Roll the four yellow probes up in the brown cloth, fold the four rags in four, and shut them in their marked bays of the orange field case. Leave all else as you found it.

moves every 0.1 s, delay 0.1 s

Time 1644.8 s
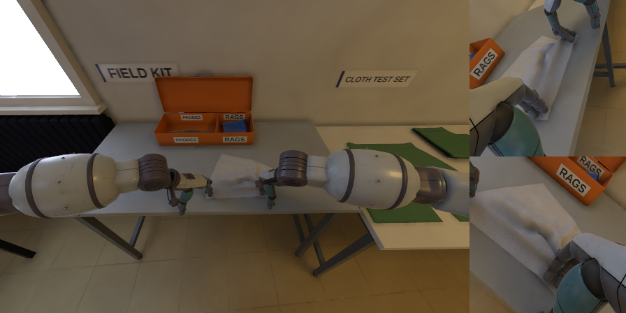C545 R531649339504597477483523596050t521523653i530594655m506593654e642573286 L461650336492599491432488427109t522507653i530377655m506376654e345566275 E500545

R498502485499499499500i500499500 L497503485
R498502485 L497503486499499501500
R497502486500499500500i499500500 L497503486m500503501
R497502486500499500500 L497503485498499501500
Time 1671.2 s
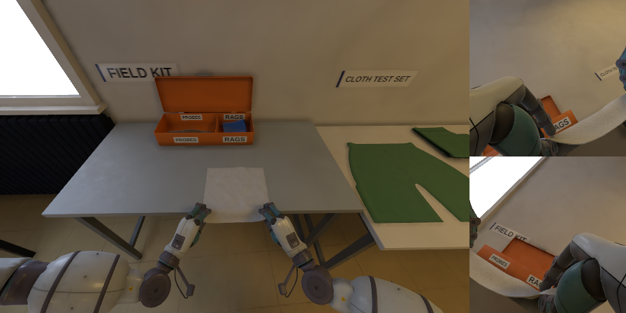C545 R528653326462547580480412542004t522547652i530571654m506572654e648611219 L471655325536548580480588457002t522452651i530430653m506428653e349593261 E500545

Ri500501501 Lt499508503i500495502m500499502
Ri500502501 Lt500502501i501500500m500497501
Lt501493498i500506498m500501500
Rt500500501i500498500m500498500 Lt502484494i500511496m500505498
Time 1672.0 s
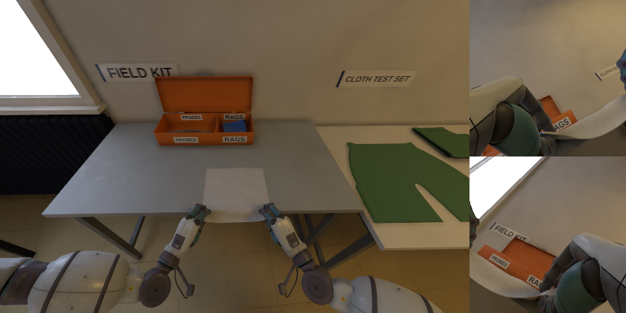C545 R528653326462547580480412542000t522548652i530568654m506570654e648611219 L471655325536548580480588457000t521449651i529430653m506432653e349593261 E500545

Rt500502501m500496501
Rt500504500i500494499m500495500 Lt503483493m500505498
Rt500506499i500493498m500494499 Li499514495
Rt500505499i500495499m500498499
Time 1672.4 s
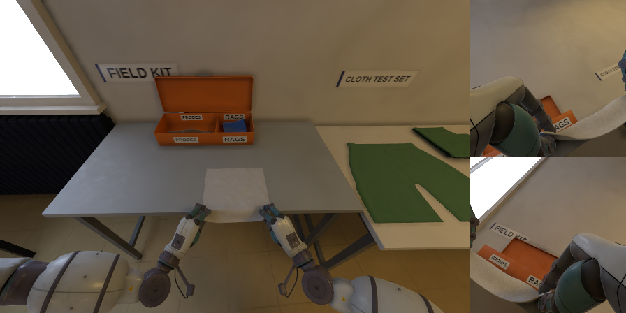C545 R528653326462547580480412542000t521547654i530566656m506566656e648611219 L471655325536548580480588457000t521449651i530430654m506433653e348592261 E500545

Rt501514495i499489496m500495497
Rt502523492i499484494m501492496
Rt503528489i499481492m501490495
Lt503482493
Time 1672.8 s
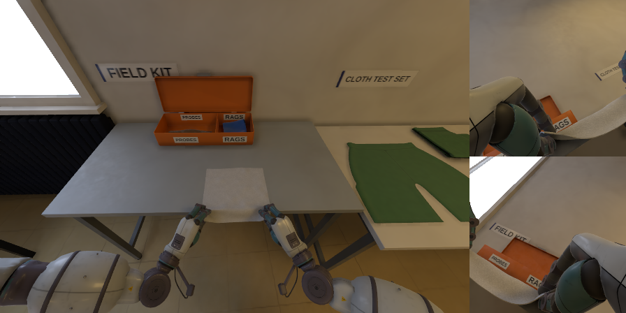C545 R528652326462547580480412542000t521548654i531564655m506565655e648611219 L471655325536548580480588457000t521449651i529431654m505433653e348592261 E500545

hold
Ri494484493
hold
hold
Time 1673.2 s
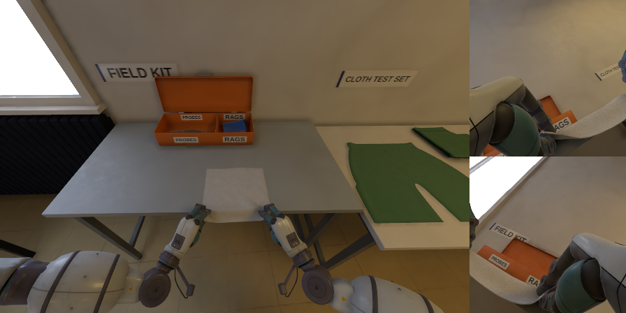C545 R528652326462547580480412542000t519551653i530563655m506565655e648611219 L471655325536548580480588457000t521449651i529431654m505433653e348592261 E500545

R500501500
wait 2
R500499501498500500500 L500499500499500500500
R500498501496500500500 L500497501497501500500
R500495503495500500500 L499494503495501500500
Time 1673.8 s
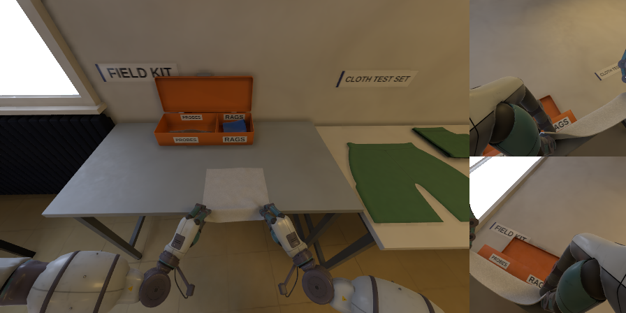C545 R528652326462548579480412544000t517551653i527564655m506566655e649611219 L471654325536549580480587456000t521449651i529431654m505433653e348592261 E500545

R500493504493500499500 L499491504493500500500e494486501
R500490505491500499500 L500489504491500500500
R500489505490500499500 L500487506489500501500
R500490505489500499500 L500489506488500501500t503485495i500512496m501504499
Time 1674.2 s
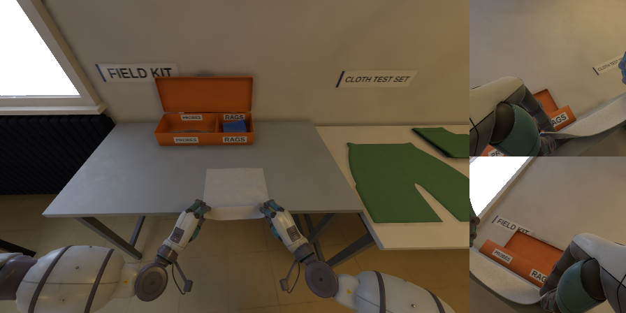C545 R528650328463557573480418553000t517551653i527564655m506566656e650609220 L471652327536557574480582447000t521449651i529431654m505433653e346588261 E500545

R500489506489500499500t506518494i502486495m500491496 L500488506489500500500t503483493i500513495
R500489507488500500500t506519493i502485494 L500488507489501500500t503484494
R500489508489500500500t506522492i501483493m501490495 L499488508489501500500t503482493i500514495m500505498
R500489509489500500500t506525490i499482492m502489494 L500489508489500500500t503481493
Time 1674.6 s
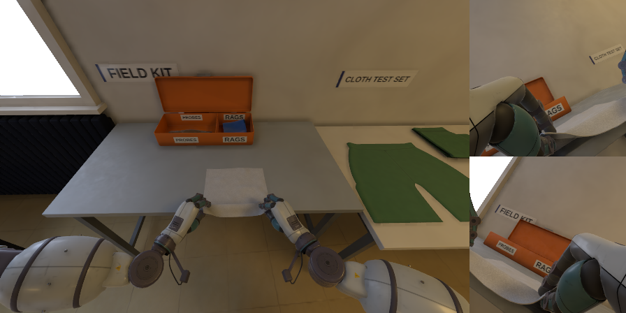C545 R528646330463569562479429567000t518551653i530564655m505566656e653603226 L471647329536569562479571433000t521449652i530431654m506433653e342580261 E500545

R500489509489500499500m502490495 L500491509489500500500e496483505
R501489510488500499500t506522492i500483493 L500490509489500500500m500505498e496482507
R501490510488500500500t506524491i502482493 L499490510489500500500i498515494
R500491510488500500500 L500491509488500500500t502484494i498513495
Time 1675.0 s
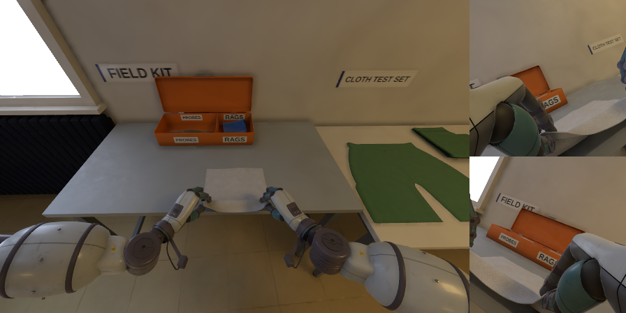C545 R528643333463577552479439576000t518551653i527565655m506566656e655598232 L471644332536577552479561424000t521449652i531431654m506433654e341574262 E500545

R500489510489500500500 L500490509489500500500t503482493i498514494
R500491509490500500500 L499491508490500500500t503481492i499515494m501506497
R500493507492500500500 L499493507491500500500t503483494i500513495m501505498
R500494505494500500500t505521492i500483493m500490495 L500494505493501500500t503482493i500514494
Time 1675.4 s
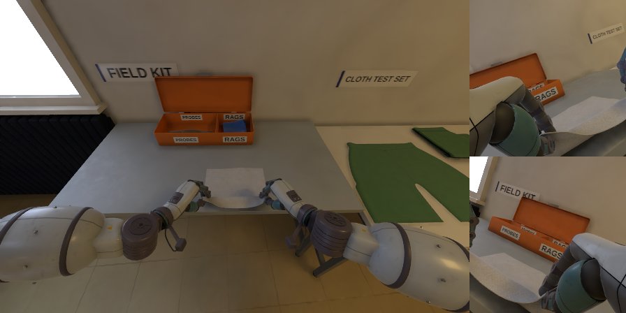C545 R527639336463584539479451584000t518551653i528565655m506567656e657593240 L471640335537584540480549416000t520449652i530431654m506433654e340568264 E500545

R500496503495500500500t505519493i501485494m500491495 L500496503t502488496i499510496m500503498
Rt504512496i501489496m500493496 L500498501498500501500t502493498i499507498m500502499
R500499501t504511497m500493497
Ri499490496 L500500500500500500500t502493498
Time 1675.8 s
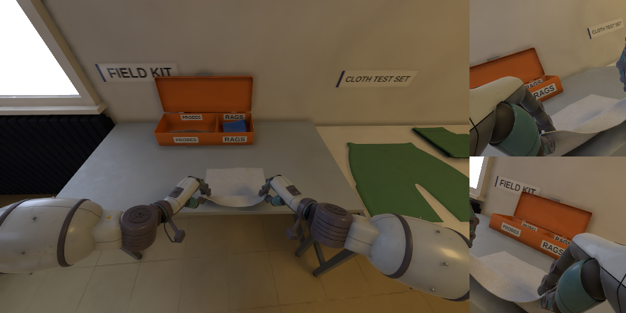C545 R527638337463586535479456587000t519551653i531565656m506566655e657590244 L471639336536586536479545413000t521449652i530431655m506433654e340565265 E500545

L500500500
hold
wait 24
R500499502499500500500 L500499502498500500500
R500498504497500500500e501493508 L500499504497500500500
